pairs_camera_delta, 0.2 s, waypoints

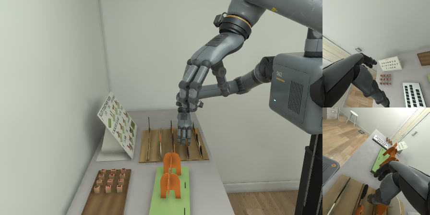R 131 163 1280, 4 94 34, -15 34 -93, 54, tips 17 11 124, 27 82 125, 6 82 125, -16 82 121. L 96 -24 549, 5 94 34, 85 -21 47, 96, tips 17 13 122, 29 -106 123, 6 -107 125, -18 -107 121. Base. Camera 701, -4 -94 -34

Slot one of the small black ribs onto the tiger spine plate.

R: position x=+1 y=+9 z=+3 rotation rx=-0.1 ry=-0.4 rz=-0.3 thumb thumb_x=+0 thumb_y=+0 thumb_z=+0 index index_x=+0 index_y=+0 index_z=+0 middle middle_x=+0 middle_y=+0 middle_z=+0 ring ring_x=+0 ring_y=+0 ring_z=+0 | L: position x=+0 y=+0 z=+0
